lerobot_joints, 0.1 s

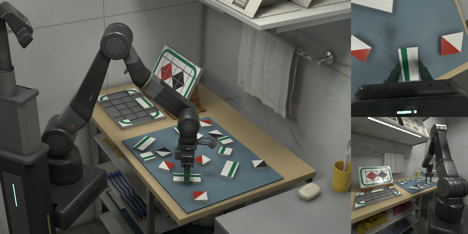R joints 67 37 92 0 50 1, 184 -457 28, 0 0 -100, -92 -38 0, 47. Torso joints 347. Base. Camera -1330 -1089 1215, 79 36 -50, 42 -91 2
{"j1.pos": 66.7, "j2.pos": 37.4, "j3.pos": 92.2, "j4.pos": -0.3, "j5.pos": 50.3, "j6.pos": 1.0, "grip.pos": 43, "t1.pos": 347.4, "forward.pos": 0.0, "left.pos": 0.0, "turn_left.pos": 0.0}

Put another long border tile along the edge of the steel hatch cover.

{"j1.pos": 66.7, "j2.pos": 37.4, "j3.pos": 92.2, "j4.pos": -0.3, "j5.pos": 50.4, "j6.pos": 1.0, "grip.pos": 34, "t1.pos": 347.4, "forward.pos": 0.0, "left.pos": 0.0, "turn_left.pos": 0.0}
